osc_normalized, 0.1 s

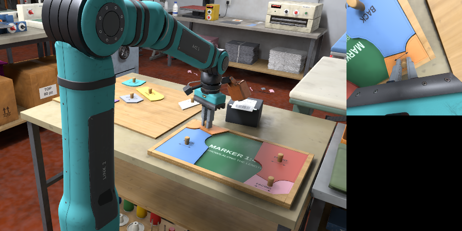R 583 -123 835, 0 0 -100, 55 83 0, 14. Camera -429 -352 1322, 86 30 -41, 35 -94 5

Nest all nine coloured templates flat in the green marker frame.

[-0.004, 0.000, -0.006, 0.000, 0.000, 0.000, 0.99]
